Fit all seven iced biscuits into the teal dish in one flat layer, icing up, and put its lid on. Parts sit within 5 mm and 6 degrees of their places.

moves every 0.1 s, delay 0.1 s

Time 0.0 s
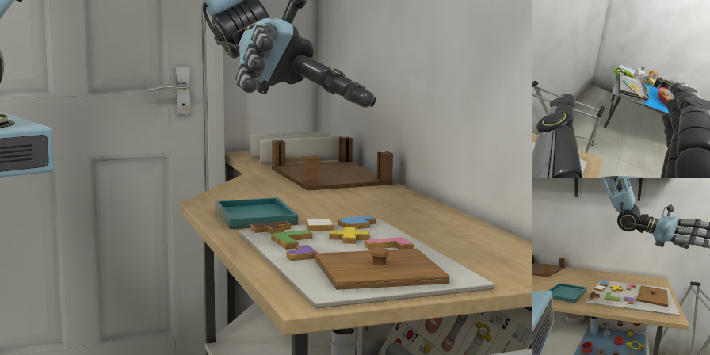C511 R517523551537524410415469457152t500408676i530590678m500590678r470590678e427414641

hold
Ri500503499r500503499
Ri500513494r500513494
Ri500520490r500520490
Ri500528483r500528483
Ri500522485r500522485
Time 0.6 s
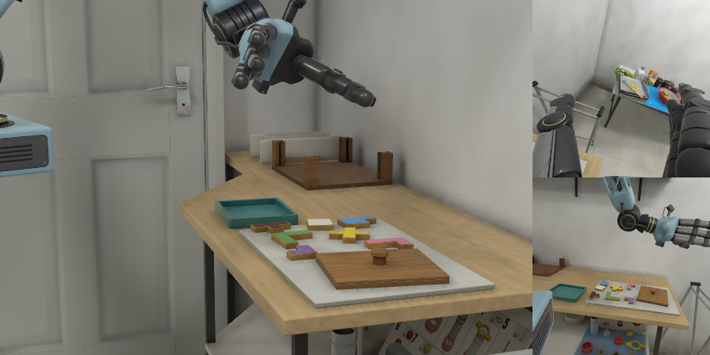C511 R517523551537524410415469457152t500408676i530610668m500590678r470610668e427414641

Ri500512491r500512491
Ri500506495r500506495
Ri500503497r500503497
hold
R499501507501499501500t500504500i500502498m500497500r500502498
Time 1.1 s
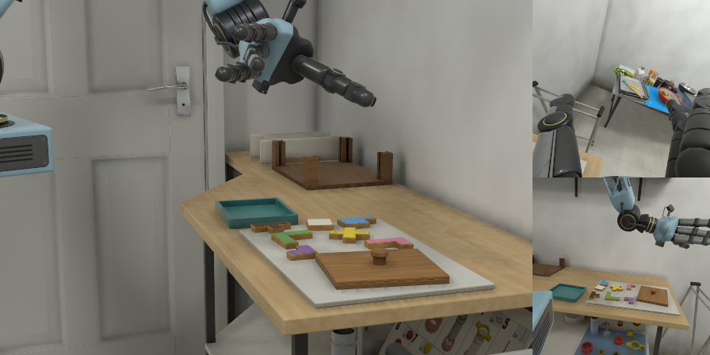C511 R517523551537524410415470457152t500407676i530622660m500590678r470622660e427414641

R499504519503499503500t500507500m500493500
R498506534505497507500t500510500m500490500
R498509546508495511500t500510499m500490499
R497511553511494514500t500510499m500490499
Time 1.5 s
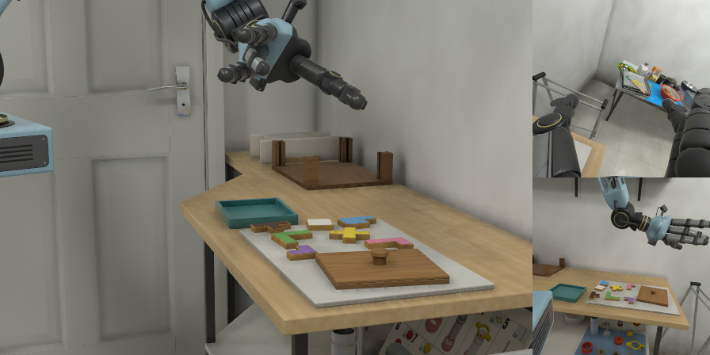C511 R516525561538531413419466452142t500416676i530622660m500581679r470622660e423412642

R496511555513492516500t500508500m500490500
R497511555514490516500t500507500m500490500
R497510554515488517500t500506500m500489500
R498510552516487517500t500507500m500488500
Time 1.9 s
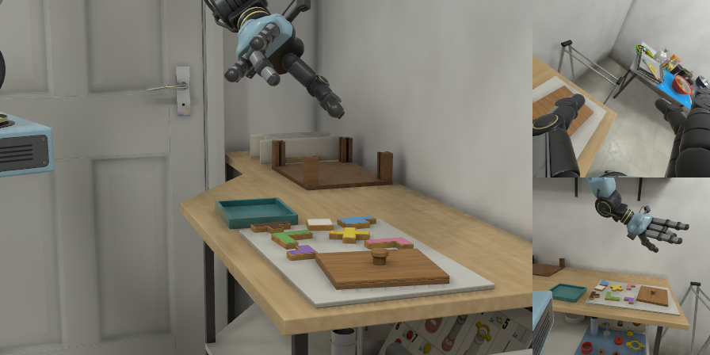C511 R514531586539557427437459434117t500427676i530622660m500567678r470622660e410406641

R498510550517486516500t500507500m500488500
R498510549517485514500t500508499m500489500
R498509548517484513500t500508500m500489500
R498510548516483512500t500509499m500489497
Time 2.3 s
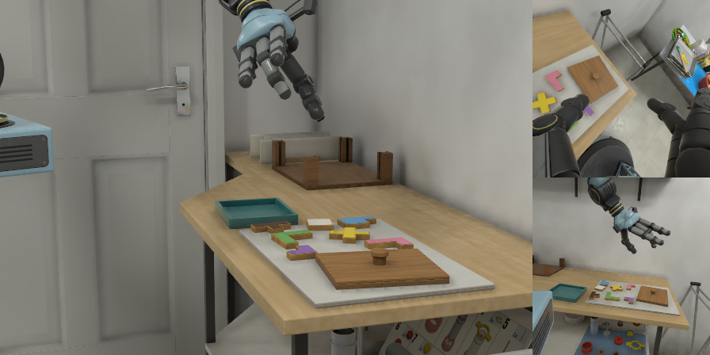C511 R513535608537579451461465415095t500435676i530622660m500553678r470622660e402403637

R499510548516482511500t500509500m500488492
R498511549516482510500t500510500m500488487
R498511551517482509500t500510500m500495492
R498510545515485506500t500509500m500496493
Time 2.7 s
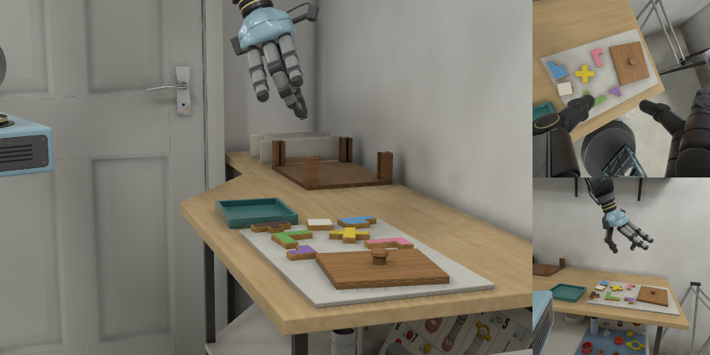C511 R512540629534591478488481403070t500445676i530622660m500538667r470622660e401402633

R499507532510490504500t500509495m500497494
R499506521506493502500t500510490
R499505517505495502500t500511486
R499505516505495501500t500510491m500497499
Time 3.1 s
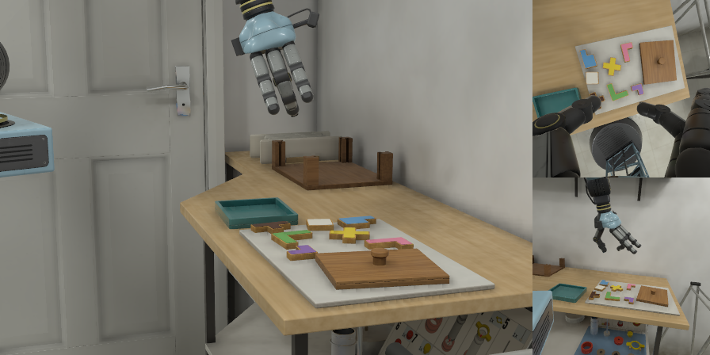C511 R512543640533594490500490401056t500456670i530622660m500535661r470622660e402402632

R499504516505495501500t500508500i500500499m500490497r500500499
R499505520505495501500t500499500i500503497m500501500r500503497
R499506525506494502500t500500495
R499506527505494501500i500505496r500505496
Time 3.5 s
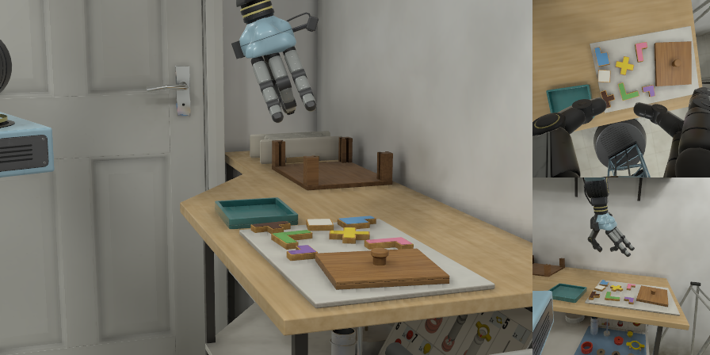C511 R511545649531595500508498400046t500463663i530620661m500533660r470620661e405403628

R499505523504495501500i500505496m500502501r500505496
R499504516503497501500i500504496r500504496
hold
Rr500502498
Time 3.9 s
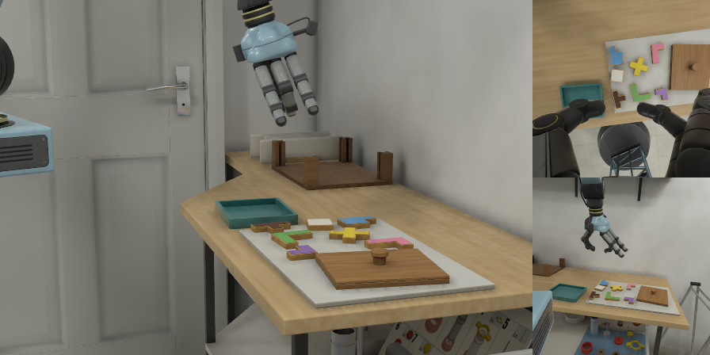C511 R511546656530595505512501401049t500463658i530622659m500535661r470622659e407404625

Ri500504496r500504496
hold
R499506497501503501500t500503500i500503497m500497499r500503497e505502493
R499518492502508502500t500507500m500493499e515506487
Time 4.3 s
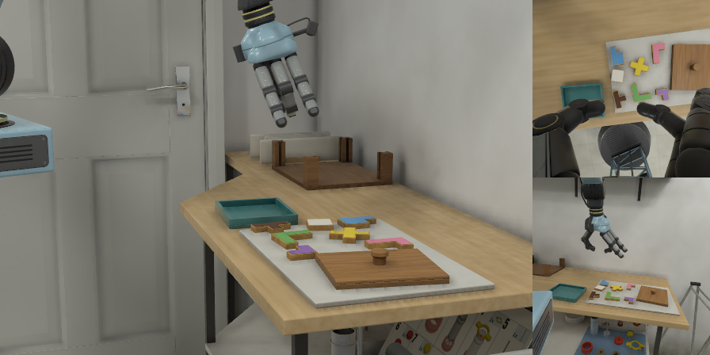C511 R511547656530595505512502401048t500463658i530622660m500535661r470622659e407404625

R499529487503514504500t500510500m500490499e525511484
R500535485504520506500t500509500m500495500r500503497e531514484
R499536485505524508500m500495500e533516484
R499535486505525508500m500496500e532517485
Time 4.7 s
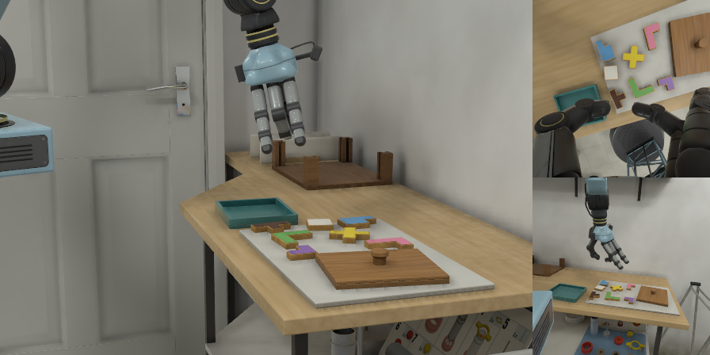C511 R510561650523597504484508402030t500473658i530620661m500527660r470621660e420410617

R499532486504526508500t500502500e530518485
R499529486502526508500t500499499m500498499e528518485
R499526487502526508500t500503498i500502498m500492497r500501499e526518485
R499524486501526507500t500501499i500504496m500499500r500504496e524518484
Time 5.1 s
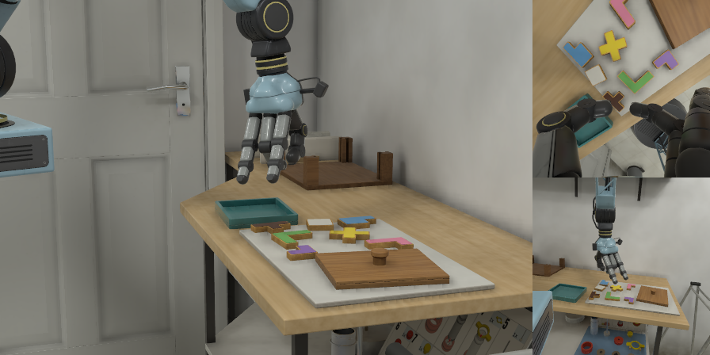C511 R510573644512599502448508415024t500474658i530620661m500522659r470621661e432418610

R499522486500527507500t500502499i500504497m500496499r500503497e523518483
R499520486500527507500t500500501i500503497m500503502r500505496e521519482
R500519485499526507500i500505496r500503497e519518485
R499518484499525507500m500503501r500505496e517517486
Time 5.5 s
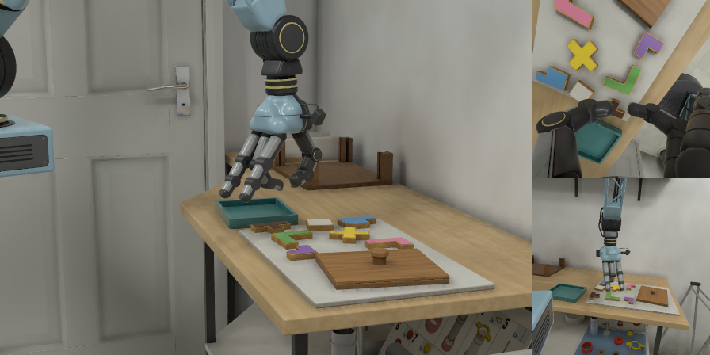C511 R509582638502600499419501442023t500475658i530622659m500521660r470622659e441425603

R499520486499521506500e518518488
R499528488499515504500e520519493
R499530492499509502500e519517499
R499525497e515514502
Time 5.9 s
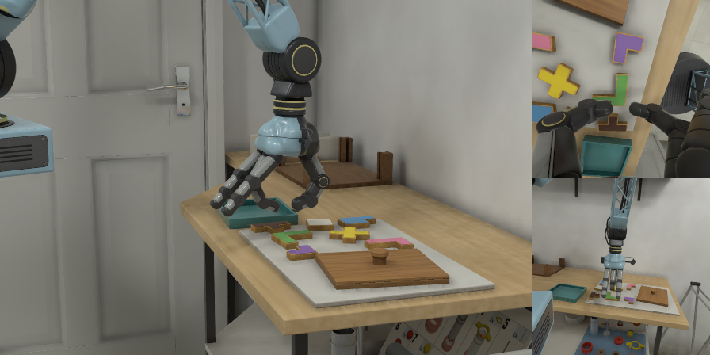C511 R509593633495600498407494463024t500475658i530624657m500523660r470625657e449433600

R499515499e509508503
Re504503502
R500501501
hold
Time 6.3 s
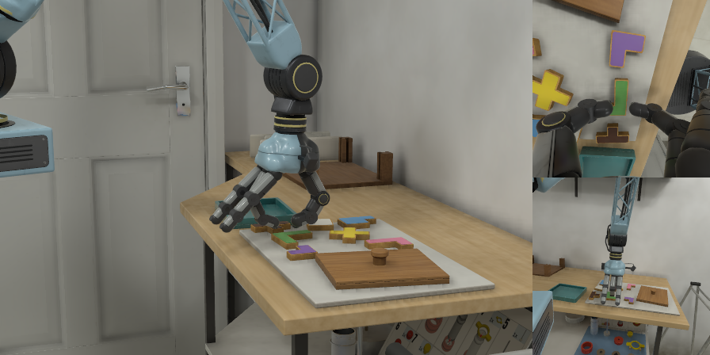C511 R509597633495600498407494463024t500475658i530624657m500523660r470625657e451435600

hold
R500505500
R499511499
R499513499
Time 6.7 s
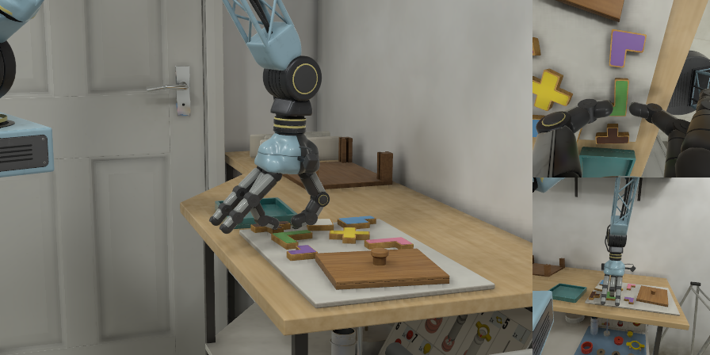C511 R508598633495600498407494463024t500475658i530624657m500523660r470625657e451435601

R499511499499500500500
R500507500
R500505501
hold
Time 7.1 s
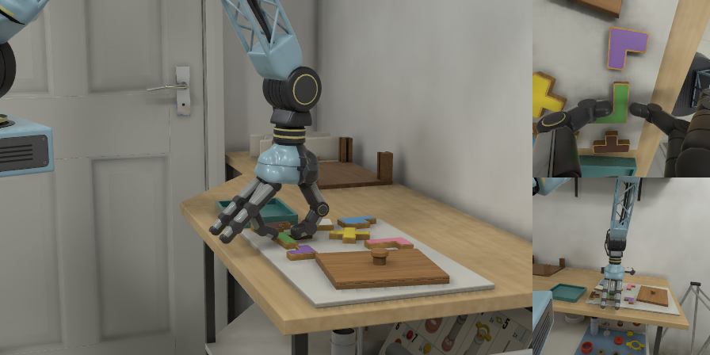C511 R508603633495600497407494463024t500475658i530624657m500523660r470625657e455438602

hold
R500500500
hold
Rt500503500m500498500
Rt500506500m500495500
hold
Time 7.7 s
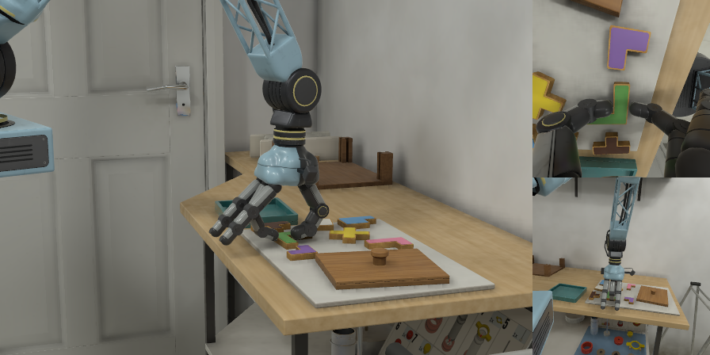C511 R508603633495600497407494463022t500476658i530624657m500522660r470625657e455438602

Rm500495500
Rt500499499m500498499r500499500
Rt500500498i500496503m500497498r500495504
Rt500501498i500494505m500496498r500493506
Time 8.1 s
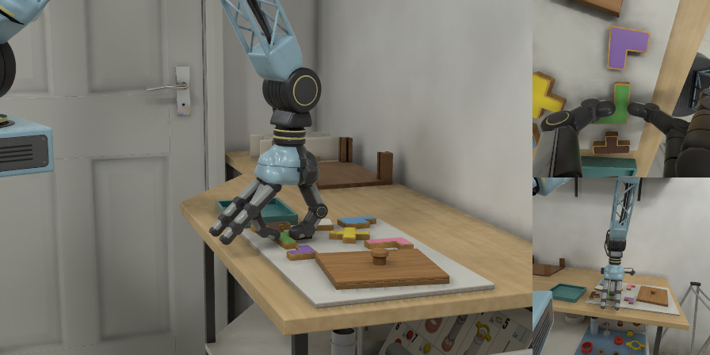C511 R508603632495600497407494463017t500478658i530624657m500519660r470624657e455438602

Rt500502499i500493506m500497499r500495504
Ri500492506r500494505
Rr500494505
Rr500494504
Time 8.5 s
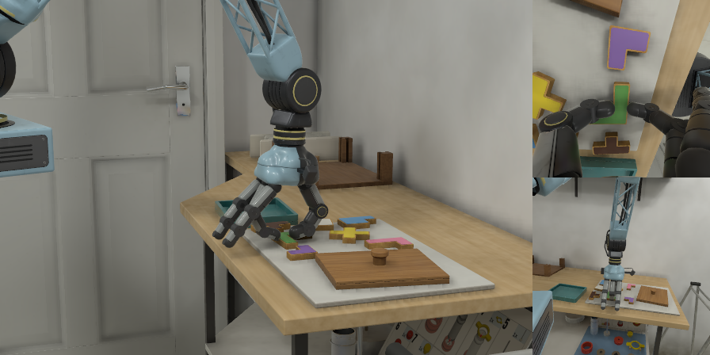C511 R508603632495600497407494463017t500478658i530617663m500519660r470618663e455438602

R500498500i500498502
R500487500
R499475502501501499500
R498466513501507496500i500500499
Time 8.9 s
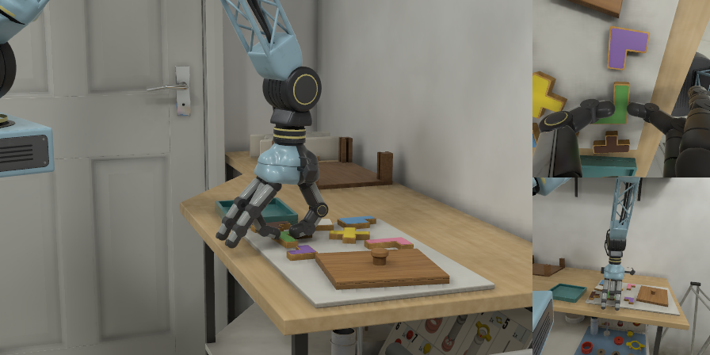C511 R508599633495600497407494463017t500478658i530613667m500519660r470611667e451435601

R496465525501514492500i500502498
R495472534502519491500i500501499e476474522
R494481534504522492500i500499501e481481521
R496488530505524493500e487486521
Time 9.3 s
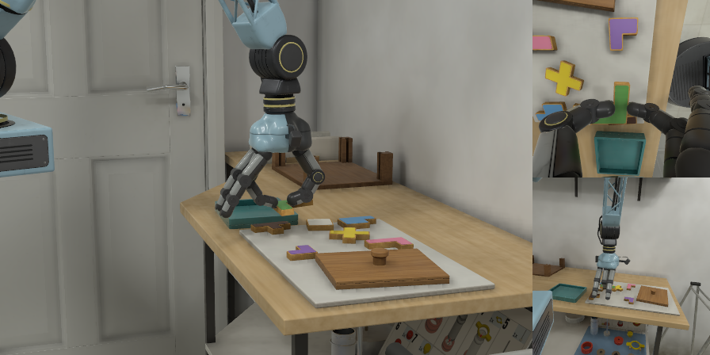C511 R507587643505600499401505484017t500478658i530614666m500519660r470612667e442424610

R497491530505525494500e490489519
R496492529505526497500e494493515
R496494527505526499500e496496512
R497495527505525500500e499498510
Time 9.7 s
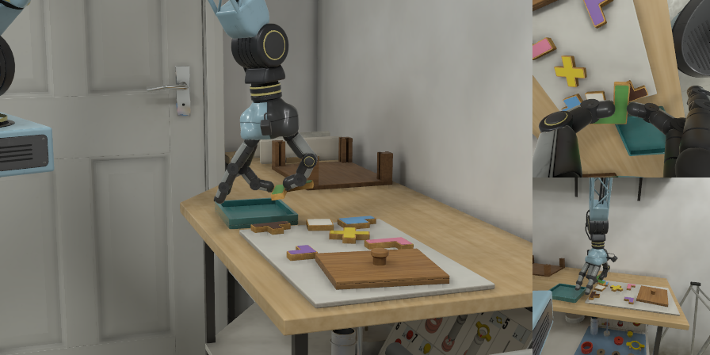C511 R505583655513599503403512522017t500478658i530612667m500519660r470612667e438421617

R497497527505525501500e501500509
R498499526505525502500e504503509
R497502526505525503500e508505507
R497503527504525505500e511507506
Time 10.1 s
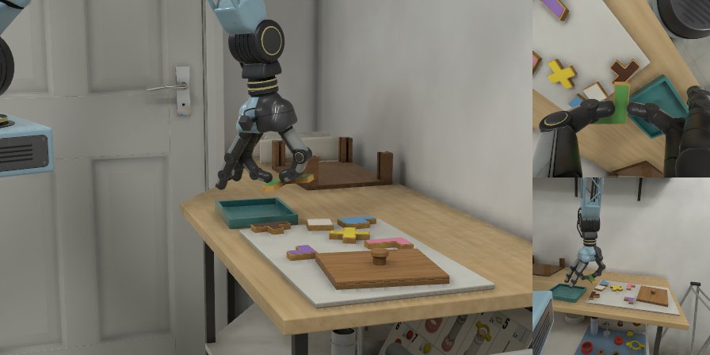C511 R504582667513599505418508556017t500478658i530612667m500519660r470612667e440422621

R497503527503525506500e513510504
R498504528502525507500e516513501
R497505529502525507500e519516499
R498506531502524507500e520516503
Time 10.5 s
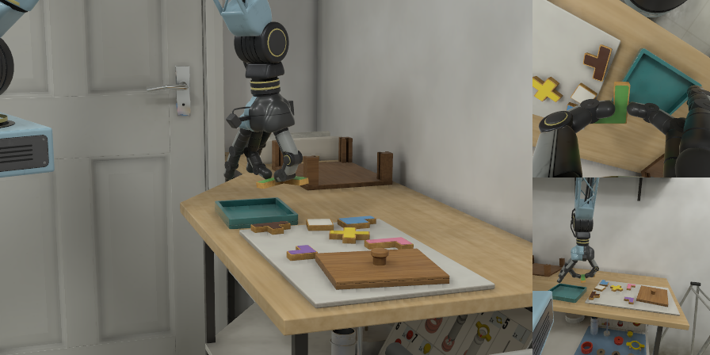C511 R503583678506600505443499582017t500478658i530612667m500519660r470612667e446427623

R497507532501522507500e520517507
R496511531500518506500e520518509
R497515527500514504500e517517513
R499517516501508501500e513513512
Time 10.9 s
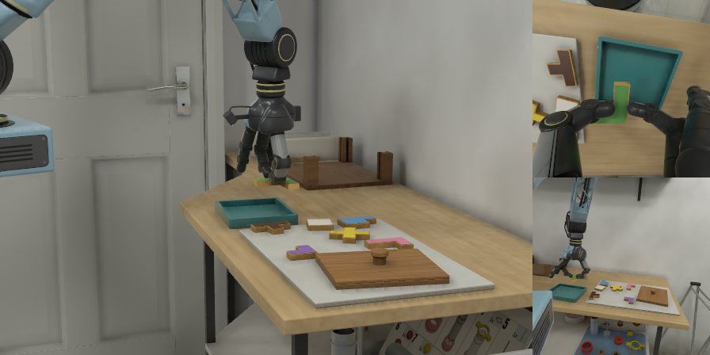C511 R501588691498600505471495595017t500478658i530612667m500519660r470612667e454434627

R499515507501503500500e509509508
R500509500e505505503
Re501502501
hold
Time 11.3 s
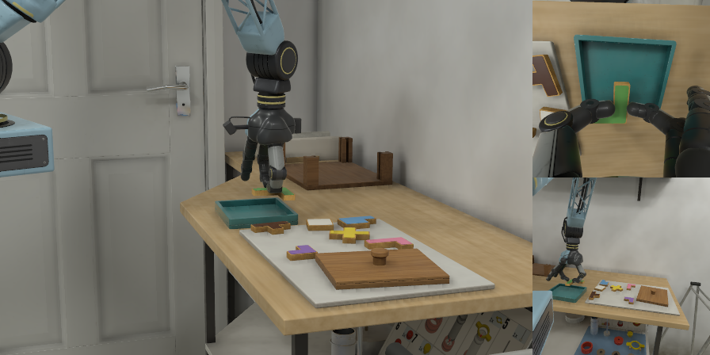C511 R501593694498600506476494597017t500478658i530612667m500519660r470612667e457436629

hold
R498506498500500499500
R496511496500499499500
R495513496
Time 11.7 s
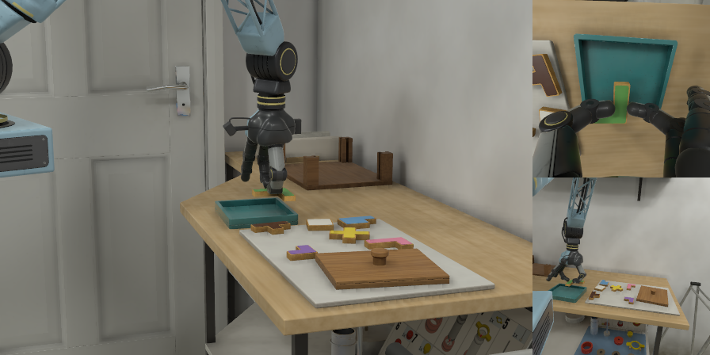C511 R501593694498600506476494597017t500478658i530612667m500519660r470612667e457436630

R497510497
R499506499
hold
hold
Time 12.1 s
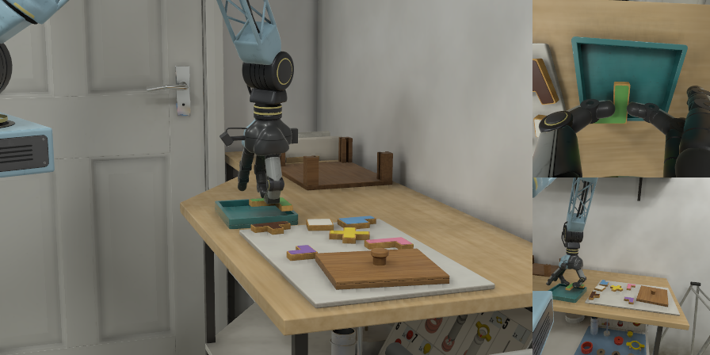C511 R500598693499600506475494597017t500478658i530612667m500519660r470612667e458438631

hold
R500501500
R500503500
R500505500
R500505500
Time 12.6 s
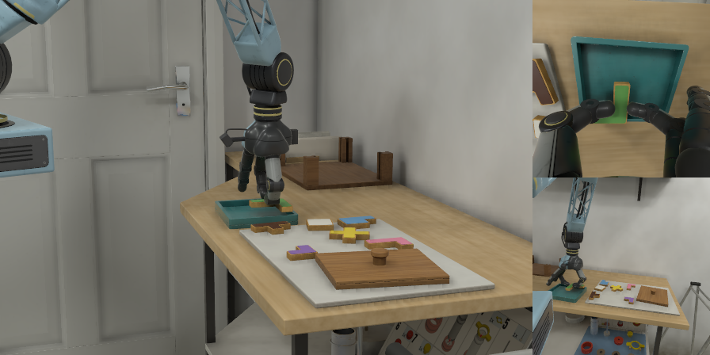C511 R500599693499600506475494597017t500478658i530612667m500519660r470612667e459438631

R500504500
R500504500
R500504499
R501505499
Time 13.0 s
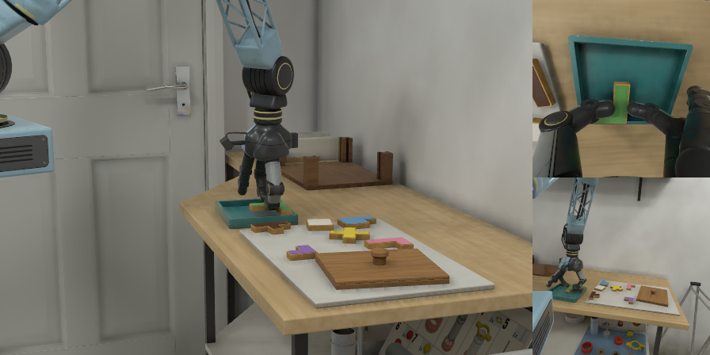C511 R500601693499600506475494597017t500478658i530612667m500519660r470612667e459439632

R502505499
hold
hold
hold
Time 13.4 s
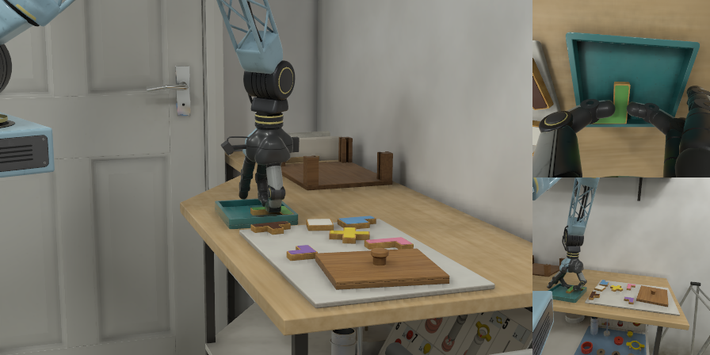C511 R500602692499600506475494597017t500478658i530612667m500519660r470612667e460441632

hold
Rt500501500
Rm500499500
Rt500499500m500501500
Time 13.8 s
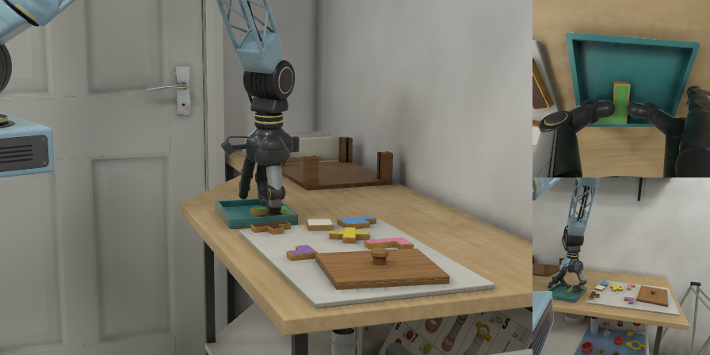C511 R500602692499600506475494597017t500478658i530612667m500519660r470612667e460440632

hold
Rt500498500m500502500
Ri500506496m500502500r500506496
Ri500509493m500502500r500509494
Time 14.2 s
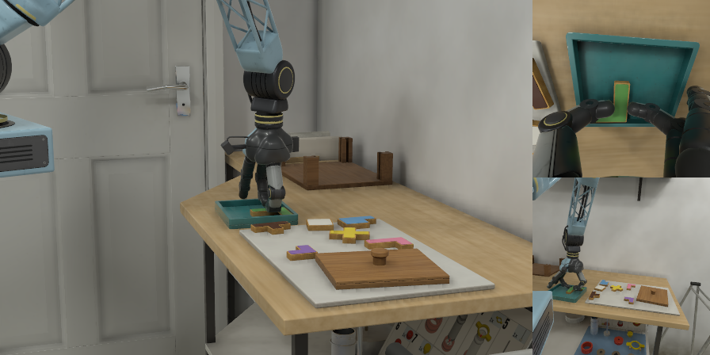C511 R500602692499600506475494597020t500477658i530613666m500520660r470613666e460440632

Ri500510492r500509493
Rr500507494
Rr500505496
Ri500505496
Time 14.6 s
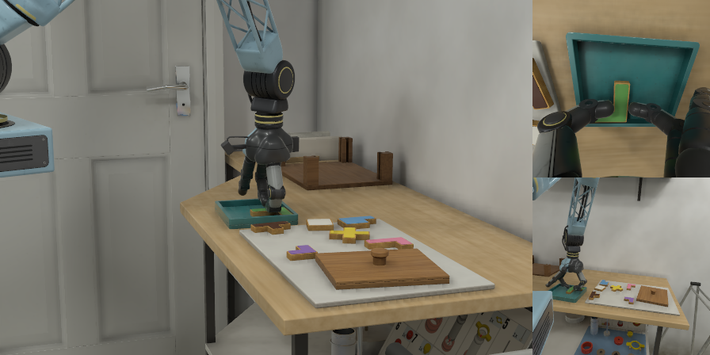C511 R500602692499600506475494597021t500477658i530620661m500521660r470623658e460440632

Ri500505496
Ri500503497
R500498499t500498500m500501500
R500488499t500495500i500502498m500505500
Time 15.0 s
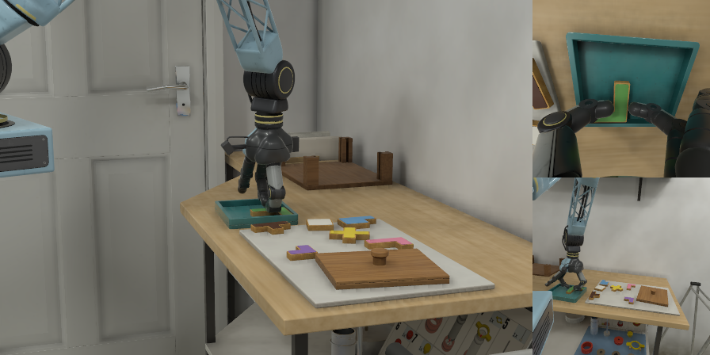C511 R500602692499600506475494597022t500476658i530622659m500522660r470624657e460440632

R500477497t500492500m500508500
R501469483500499499500t500489500m500511500
R502469466499497499500t500490501m500510501
R503476452498495499500m500506500
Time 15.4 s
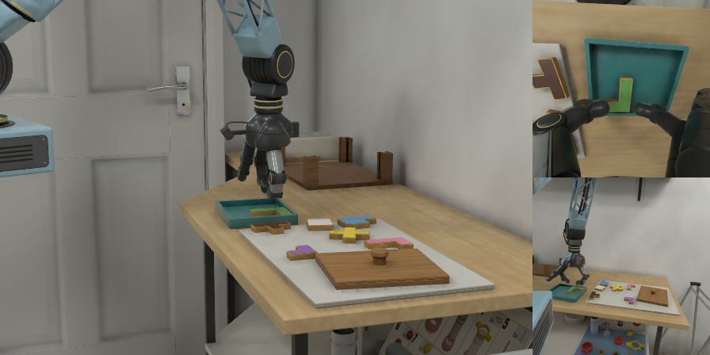C511 R501591685500600505473495596042t500467658i530623659m500532661r470624657e453433625

R504486447498494500500
R504498446498493501500
R504508449498494501500
R504515460498496500500e504507478
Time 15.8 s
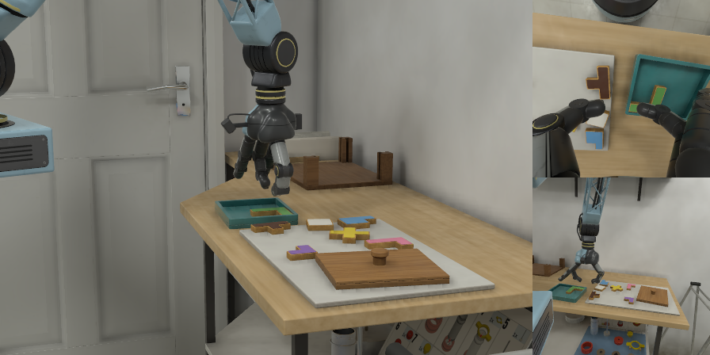C511 R502589663500600503464497593048t500463659i530623659m500535661r470624657e449430611

R503518471498498500500e508509486
R501518484e509509495
R500515495e508508502
R499509501e505505504
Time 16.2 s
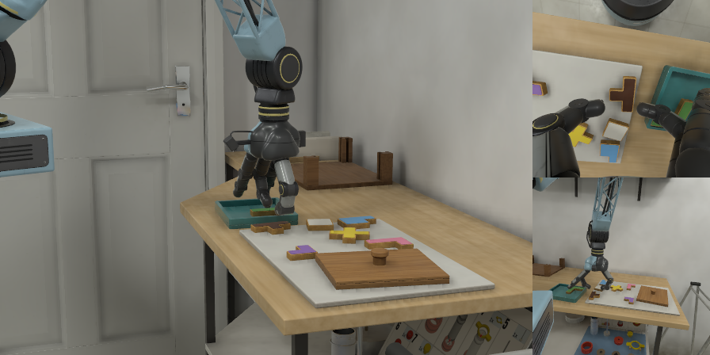C511 R503596655499600501462498592049t500463659i530623659m500535661r470624657e452434607

Re502501503
R500500499500499500500
hold
R500500500500500500500
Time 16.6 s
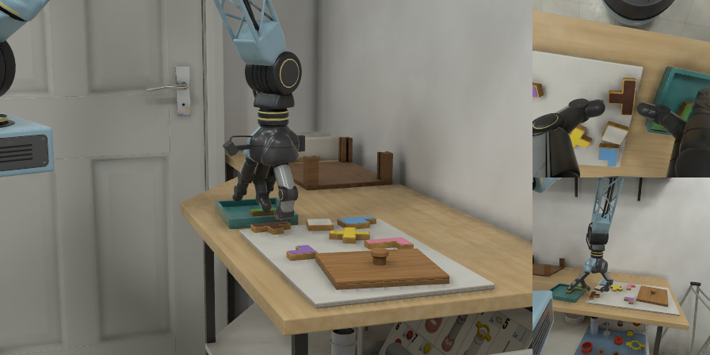C511 R503597655499600501461498592049t500463659i530623659m500535661r470624657e453434607

R500500500
R500505500
R499511500
R499513500
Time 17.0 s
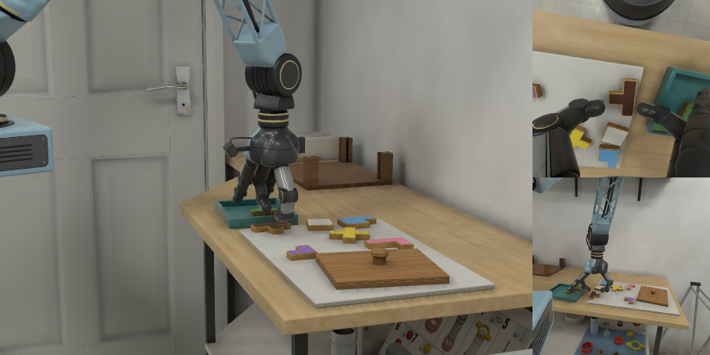C511 R503599655499600501462499592049t500463659i530623659m500535661r470624657e454436608

R499510500
R500507500
R500505500
R500503500
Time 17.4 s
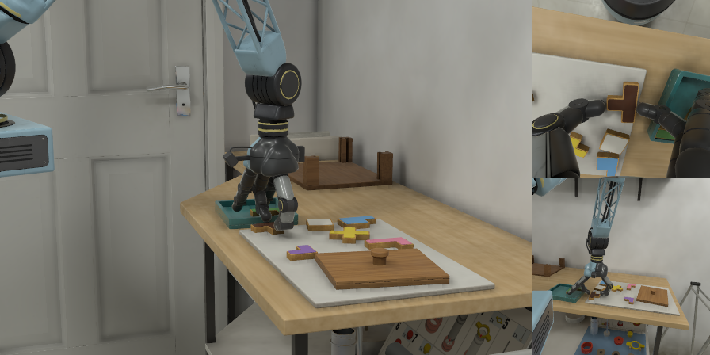C511 R503602655499600501462498592049t500463659i530623659m500535661r470624657e456437609

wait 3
Rt500504499i500502498m500497499
Rt500505499m500495499
hold
Rm500500501
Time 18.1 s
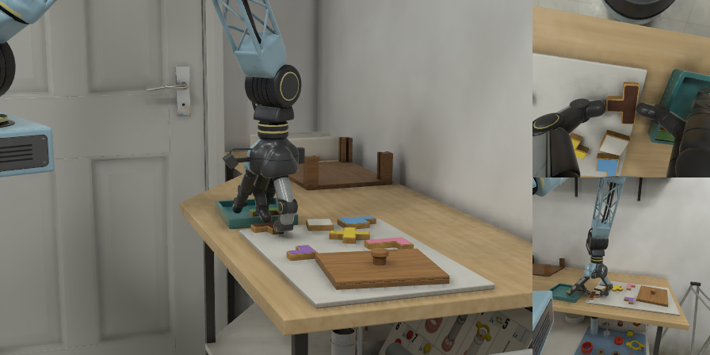C511 R503603655499600501462499592043t500466658i530622659m500532660r470624657e456438609

Rt500503500m500499500
Rt500503499i500500499m500498499r500498502
Ri500499501r500496503
Ri500498501r500496504
Rr500497503
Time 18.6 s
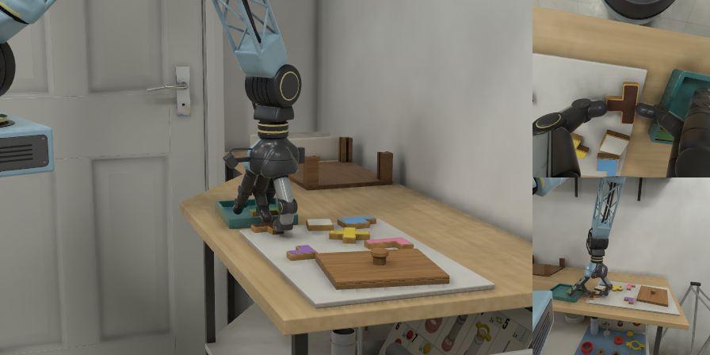C511 R503602655499600501462498592042t500467658i530619662m500532660r470622659e456438609

Ri500499500r500495504
Ri500495503r500497502
R500493501
R499481501
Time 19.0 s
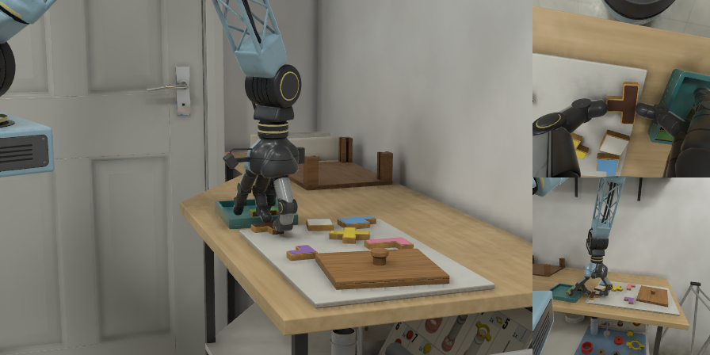C511 R503603655499600501462498592042t500467658i530617662m500532660r470615665e456438609

R496473505500494500500
R491473514500485500500
R489479519500478500500
R489485519500474500500
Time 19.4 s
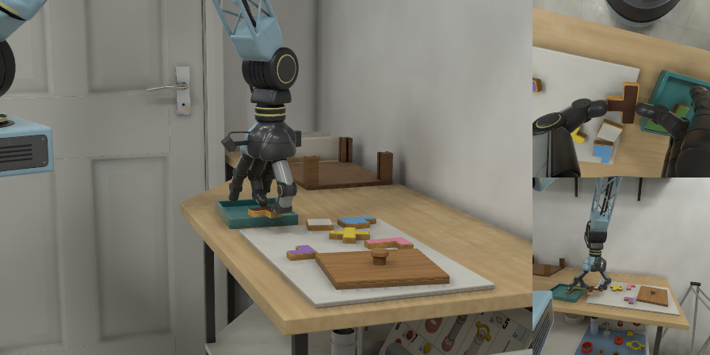C511 R501593658500600501453499588042t500467658i530614665m500532660r470612667e450432608

R490490516500473500500
R490494515500474500500
R490496515499474501500
R491497515500474500500
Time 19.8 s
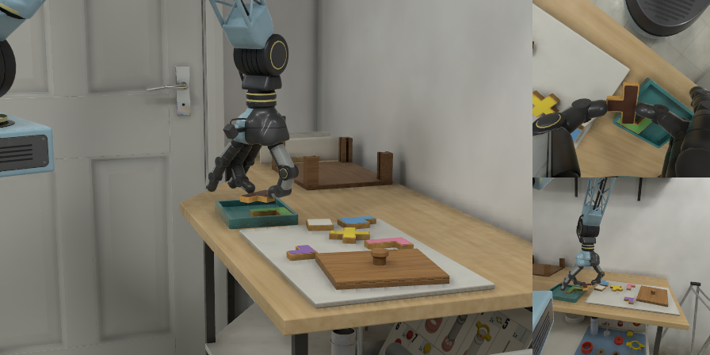C511 R496588666499600501420499560042t500467658i530614665m500532660r470612667e449432606

R492499514500474500500
R491501513500474500500
R491503515500474501500
R491504515500475501500
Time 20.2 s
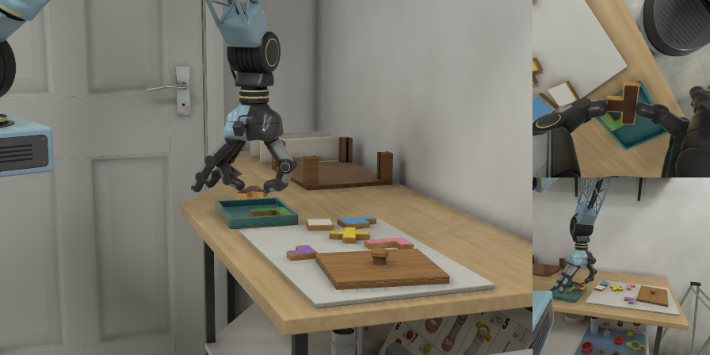C511 R493588672499600500403499526042t500467658i530614665m500532660r470612667e452434605

R490505515500475500500
R489506517501476500500
R489509517500478500500
R491513515500482501500
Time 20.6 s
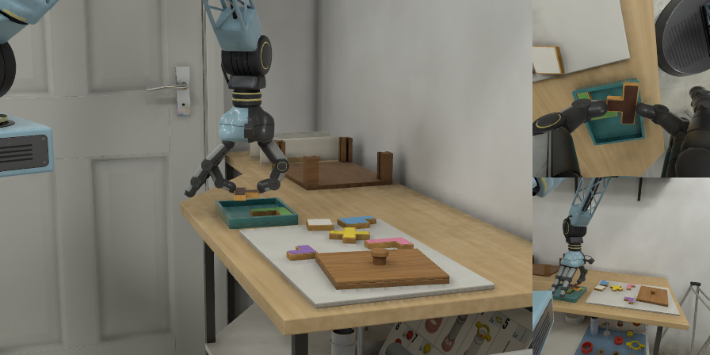C511 R488590678499600500401499490042t500467658i530614665m500532660r470612667e456438606

R493516512500488501500
R497516506
R499513501
hold
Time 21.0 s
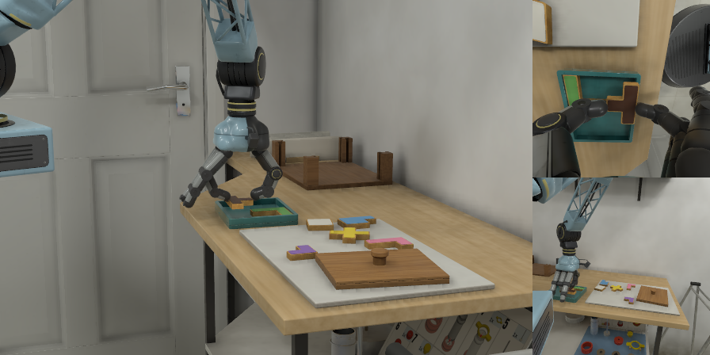C511 R486597682498600499403498475042t500467658i530614665m500532660r470612667e461443609

hold
hold
hold
R500501500
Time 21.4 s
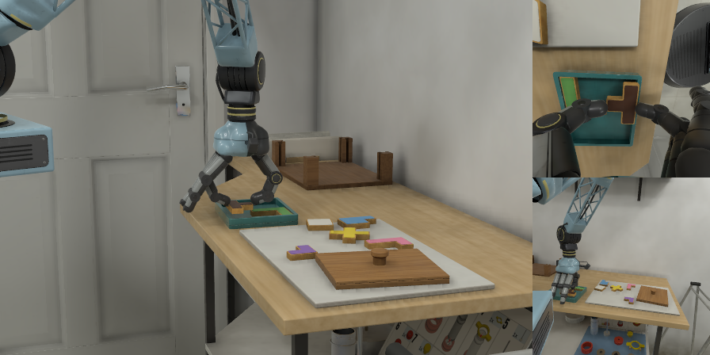C511 R486598682498600499403498476042t500467658i530614665m500532660r470612667e461443609

R501502501
R502502501
R501502500
R500503500
